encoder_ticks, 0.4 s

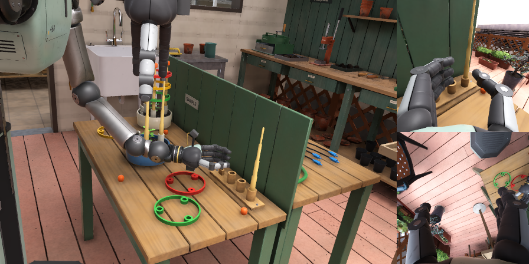R joints 1 133 10 122 -71 41 43, 386 -405 1237, 0 0 -100, 0 100 0, 126, tips 0 -75 145, 23 74 147, 0 74 147, -23 74 147. L joints 7 10 -46 71 33 11 111, 639 52 857, 98 -21 0, -21 -98 0, 35, tips 0 28 145, 23 -25 146, 0 -26 146, -23 -26 147. Torso joints 822. Base. Camera 404 -933 1363, 12 92 -38, 99 -10 10
2058,3560,2163,3437,1235,2511,2534,126,0,-75,145,23,74,147,0,74,147,-23,74,147,2133,2159,1529,2856,2421,2173,3316,35,0,28,145,23,-25,146,0,-26,146,-23,-26,147,822,0,0,2048

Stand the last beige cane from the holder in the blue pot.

2060,3560,2164,3439,1234,2512,2535,126,0,-75,145,23,74,147,0,74,147,-23,74,147,2235,2076,1555,2687,2375,2215,3329,36,0,27,145,23,-26,146,0,-25,146,-23,-26,147,822,0,0,2048
